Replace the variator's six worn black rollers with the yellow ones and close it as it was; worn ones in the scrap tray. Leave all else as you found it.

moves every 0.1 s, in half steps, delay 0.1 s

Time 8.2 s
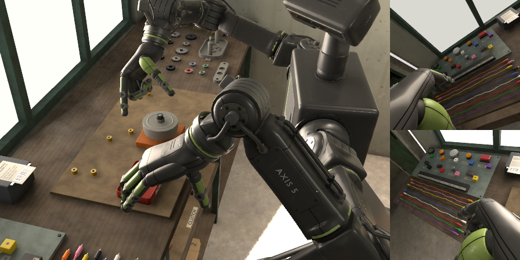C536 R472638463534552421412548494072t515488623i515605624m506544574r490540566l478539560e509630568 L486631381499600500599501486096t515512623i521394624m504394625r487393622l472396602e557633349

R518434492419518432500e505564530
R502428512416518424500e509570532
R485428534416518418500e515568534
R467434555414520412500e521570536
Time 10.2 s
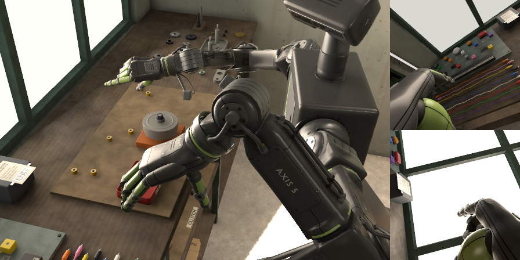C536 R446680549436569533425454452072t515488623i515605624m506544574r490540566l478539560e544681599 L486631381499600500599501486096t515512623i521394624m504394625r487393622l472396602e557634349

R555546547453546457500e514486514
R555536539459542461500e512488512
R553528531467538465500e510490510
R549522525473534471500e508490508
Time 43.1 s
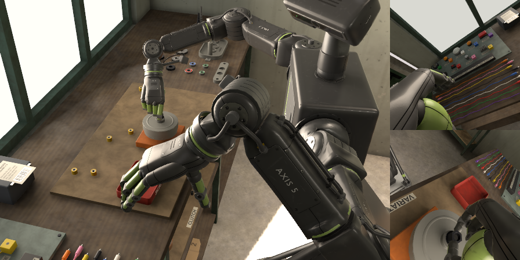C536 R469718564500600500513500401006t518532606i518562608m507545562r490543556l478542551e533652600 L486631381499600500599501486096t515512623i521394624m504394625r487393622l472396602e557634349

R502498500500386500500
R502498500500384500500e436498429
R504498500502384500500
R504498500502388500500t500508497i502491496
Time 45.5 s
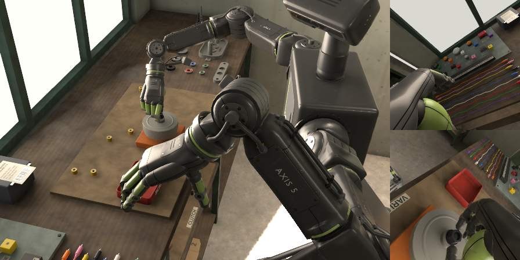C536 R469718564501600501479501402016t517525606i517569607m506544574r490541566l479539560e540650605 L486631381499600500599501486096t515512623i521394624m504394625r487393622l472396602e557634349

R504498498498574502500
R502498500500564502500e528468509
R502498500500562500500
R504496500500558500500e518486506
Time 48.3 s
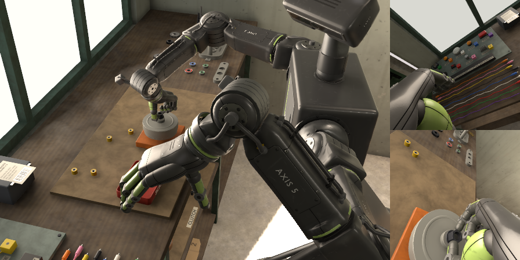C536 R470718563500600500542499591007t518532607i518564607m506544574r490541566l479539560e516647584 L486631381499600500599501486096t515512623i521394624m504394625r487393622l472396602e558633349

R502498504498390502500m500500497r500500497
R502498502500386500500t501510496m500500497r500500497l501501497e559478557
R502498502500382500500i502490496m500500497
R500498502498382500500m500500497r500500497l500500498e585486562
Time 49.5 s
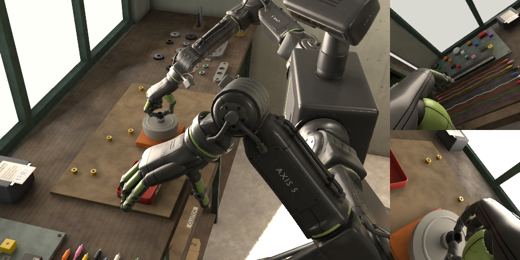C536 R470718565500600500403500477006t518532606i518562608m506544564r490542557l479541552e552640609 L486631381499600500599501486096t515512623i521394624m504394625r487393622l472396602e557634349

R500500502500448500500e500518502
R500500502500446498500e500536504
R502500502500442498500
R502500502500438498500
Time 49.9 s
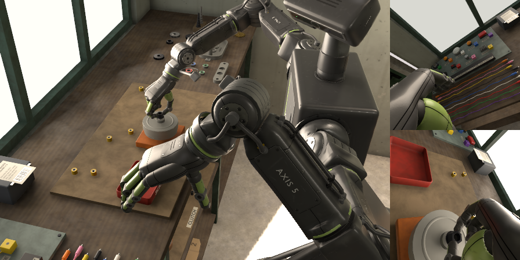C536 R469718565500600501422500437006t518532606i518562608m506545563r490542556l478541552e551645610 L486631381499600500599501486096t515512623i521394624m504394625r487393622l472396602e558633349

R500498500498434500500
R500500500498422500500
R500500500500404498500e429518465
R500500500500390498500
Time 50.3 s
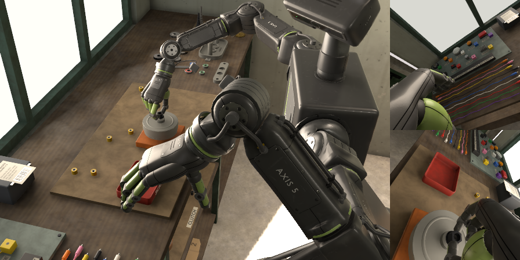C536 R469718564500600500458500409006t518532606i518561608m506545563r490542556l478541552e546649607 L486631381499600500599501486096t515512623i521394624m504394625r487393622l472396602e558633349

R500500500500382498500e403514436
R502500500500382498500
R502500500500380498500e412506422
R502498500500384498500
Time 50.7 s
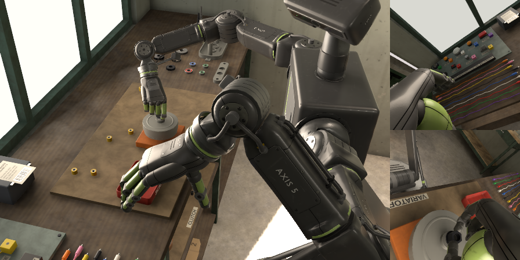C536 R469718564499600500540500409006t518532606i518562608m506545563r490542556l478541552e527652595 L486631381499600500599501486096t515512623i521394624m504394625r487393622l472396602e557634349

R502498500500392498500
R502496500500414498500e459494451
R502494500502450498500
R502490500502476500500
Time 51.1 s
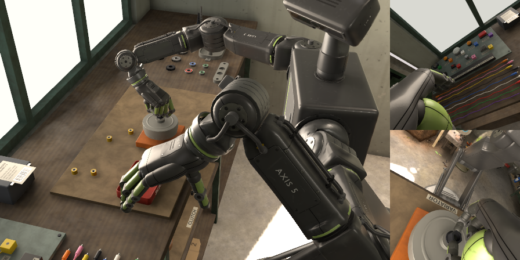C536 R470718563500600499593500463006t518532606i519562608m506545563r490542556l478541552e515652583 L486631381499600500599501486096t515512623i521394624m504394625r487393622l472396602e558633349

R502490500
R502492502
hold
Rt501509496i502489494r500501499l500501499
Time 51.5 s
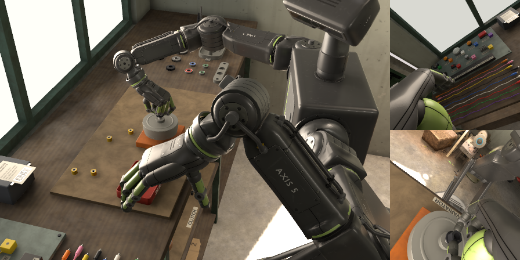C536 R470716563500600500596500473006t518532606i519562608m506545563r490542556l478541552e514650582 L486631381499600500599501486096t515512623i521394624m504394625r487393622l472396602e557634349

hold
hold
R502494502
R500488502
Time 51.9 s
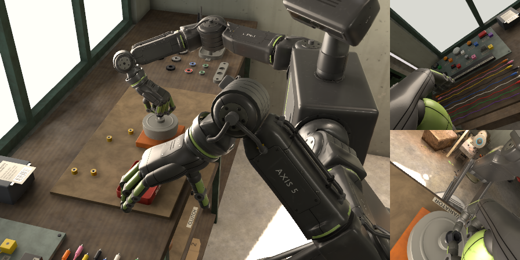C536 R469716563500600500596500473006t518532606i519561608m506545563r490543555l478542551e514650582 L486631381499600500599501486096t515512623i521394624m504394625r487393622l472396602e558634349

R500484500500502500500
R498482498500506500500
R492486494500514500500
R486492490500524500500
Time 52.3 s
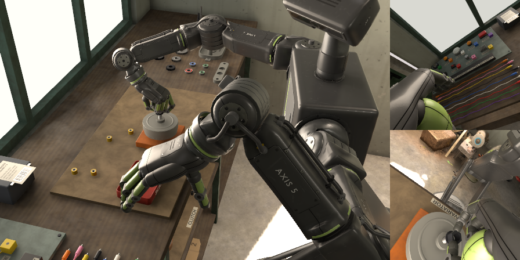C536 R469714563500600500596500471006t518532606i520561608m506545563r490543555l478542551e514649581 L486631381499600500599501486096t515512623i521394624m504394625r487393622l472396602e558634349

R482498484500530500500
R476500483500534502500
R474500481500538502500
R474502481500538500500e492506482
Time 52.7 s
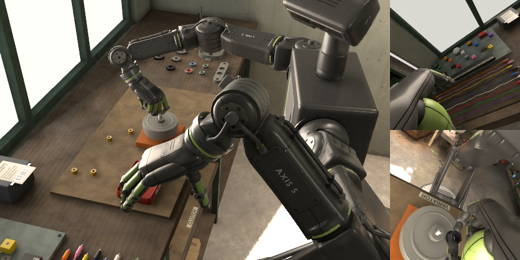C536 R464713559500600500587500451006t518532606i520561608m506545563r490543555l478542551e512651579 L486631381499600500599501486096t515512623i521394624m504394625r487393622l472396602e557634349

R474504479500536500500e490504480
R472506481500536502500e492508484
R472508479500536502500e490510484
R472508479498536502500
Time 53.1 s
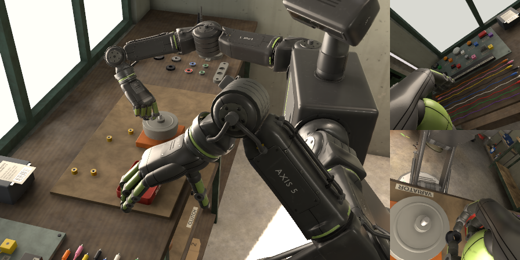C536 R458714555500600500570500428006t518532606i520561608m506545563r490543555l478542551e510653575 L486631381499600500599501486096t515512623i521394624m504394625r487393622l472396602e557634349

R472512481500536502500
R472514481500538502500
R472518479500538502500
R472522479500538502500
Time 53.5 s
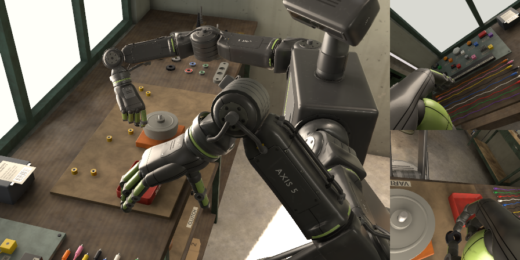C536 R451717550500600500547500412006t518532606i520561608m506545563r490543555l478542551e508655572 L486631381499600500599501486096t515512623i521394624m504394625r487393622l472396602e557634349

R474526479500536502500
R474530481500536502500
R474540481500536500500
R474548481498536502500
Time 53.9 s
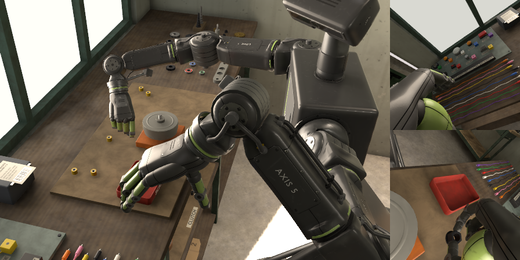C536 R445723545500600500521501402006t518532606i520561608m506545563r490543555l478542551e508659571 L486631381499600500599501486096t515512623i521394624m504394625r487393622l472396602e557634349

R478556482500534502500e500528488
R484558488500528502500e496528484
R490550492500518502500
R498538498500510502500
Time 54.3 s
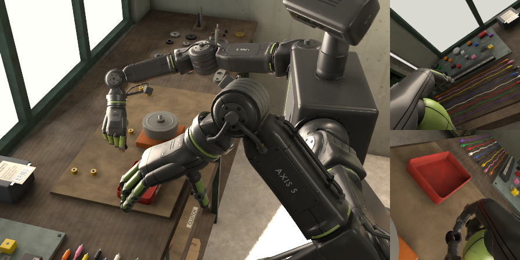C536 R439735541500600500496500400006t518532606i520561608m506545563r490543555l478542551e508665568 L486631381499600500599501486096t515512623i521394624m504394625r487393622l472396602e557634349

R500520500t502509497
R500508502t502507497i501492495
R502502502500500500500t501502499i500497499
Rt500499499i500501500
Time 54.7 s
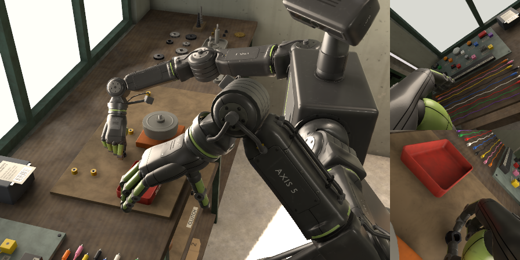C536 R438741540499600500491500400006t518531607i520561608m506545563r490543555l478542551e507669565 L486631381499600500599501486096t515512623i521394624m504394625r487393622l472396602e557634349

Rt499497499i499504500
Rt499495500i500505500
Rt499493501i499507499m500499505r500499504l500498503
Rt499496501i498505500m500500506l500499503
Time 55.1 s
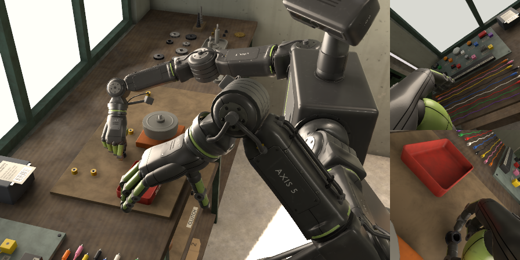C536 R438741541500600500491500400013t518528606i519565608m506545563r490543556l478542551e507669565 L486631381499600500599501486096t515512623i521394624m504394625r487393622l472396602e557634349

Rt499499500i498502500m500500506r500498507l501498506
Rm500500506r500499503l501499503
Rm500499505r500500502
Rm500499504r500500502l500500502
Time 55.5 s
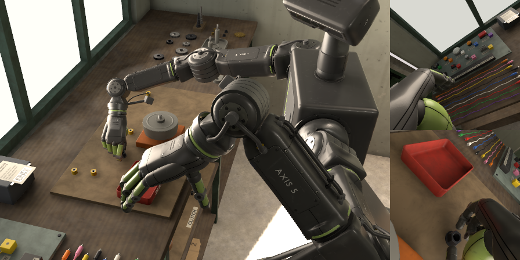C536 R438741541500600500491500400017t517525607i517569608m506544570r490541562l478540556e507669565 L486631381499600500599501486096t515512623i521394624m504394625r487393622l472396602e557634349

hold
Rm500500501r500500502
R502496500r500500502l500500502
R502490500r500500502
R504478502t500495500i499505500
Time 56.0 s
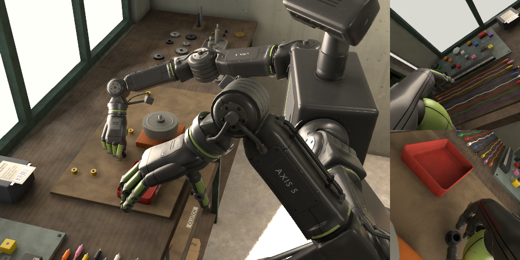C536 R438741541500600500491500400016t517525607i517569608m506543574r490541564l478540558e507669565 L486631381499600500599501486096t515512623i521394624m504394625r487393622l472396602e557634349

R508450506500502498500l501499501
R514422512500506498500
R533406525498510496500e532436579
R553400541498512492500e546430587
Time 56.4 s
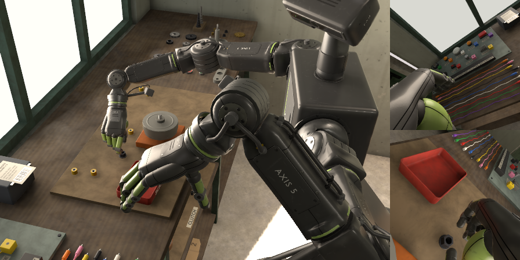C536 R440731541500600500489500401022t517521607i516573608m506543574r490541566l479539560e510663573 L486631381499600500599501486096t515512623i521394624m504394625r487393622l472396602e557634349

R573418554498516488500e562442589
R585440564496518488500e578458590
R592472570496520488500e586476580
R587496568496520486500e581492564
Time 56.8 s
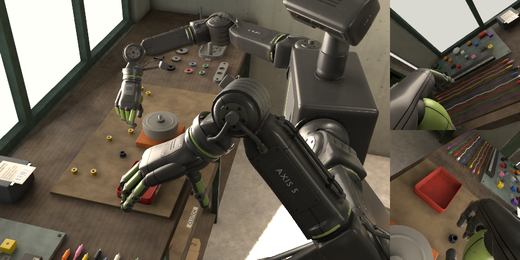C536 R454714552507600499478500402023t517521607i516574608m506543574r490541566l479539560e524650593 L486631381499600500599501486096t515512623i521394624m504394625r487393622l472396602e557634349

R567512551496516488500e559498541
R541516529498510492500e537504523
R518510514
R506502504500502498500
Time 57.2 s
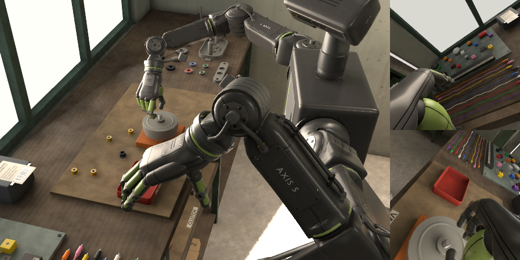C536 R469715563514599495466500406023t517521607i516574608m506543574r490541566l479539560e538649603 L486631381499600500599501486096t515512623i521394624m504394625r487393622l472396602e558633349

hold
hold
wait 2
R500498500
hold
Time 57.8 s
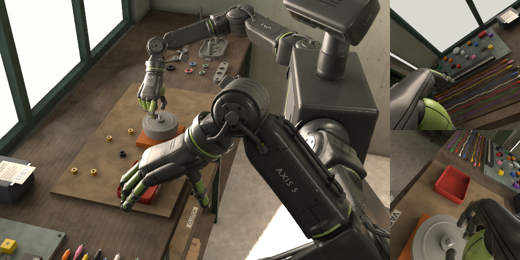C536 R469715564515599495466500406023t517521607i516574608m506543574r490541566l479539560e538649604 L486631381499600500599501486096t515512623i521394624m504394625r487393622l472396602e558633349

hold
hold
R502504502
R502512502
R502520502
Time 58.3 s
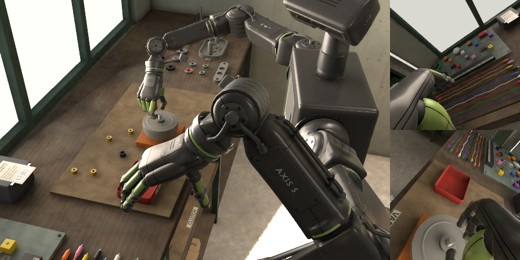C536 R469716564515599495466500406023t517521607i516574608m506543574r490541566l479539560e538649603 L486631381499600500599501486096t515512623i521394624m504394625r487393622l472396602e558633349

R502526504
R504526504
R504522502
R504514500500500500500
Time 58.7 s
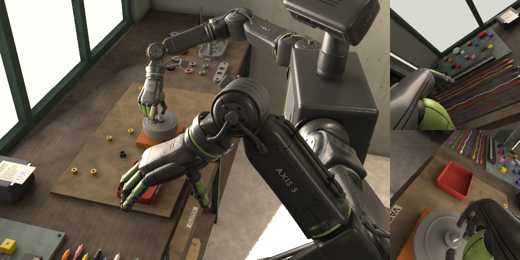C536 R469721564515599495466500406023t517521607i516574608m506543574r490541566l479539560e537652603 L486631381499600500599501486096t515512623i521394624m504394625r487393622l472396602e558633349

R504508500
hold
hold
Rt500505500i500495500
hold
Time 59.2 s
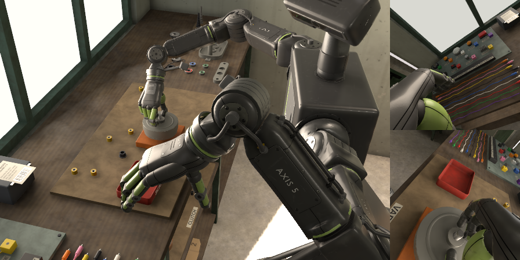C536 R469723564515599495465500406023t517520606i516573607m506543574r490541566l479539560e537653603 L486631381499600500599501486096t515512623i521394624m504394625r487393622l472396602e558633349

hold
Ri500495500
Rt500502500
Ri500500501
Rt500499500i500499500
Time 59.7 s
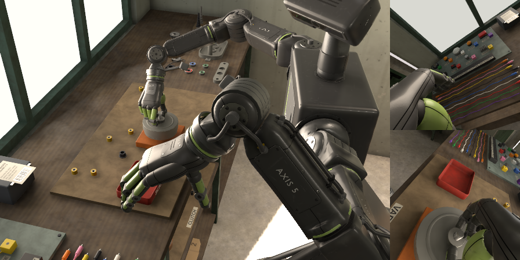C536 R469723564515599495465500406015t517525606i517567608m506543574r490541566l479539560e537653603 L486631381499600500599501486096t515512623i521394624m504394625r487393622l472396602e558633349

Rt500503499i500496498m500500499r500500499l500500499
Rt501507498i502492497m500500497r500500497l500500497
Rt501510497i502490496l501500497
Rm500500497r500500497
Rt501510497i502489496m500500497r500500497l501501497
Rm500500497
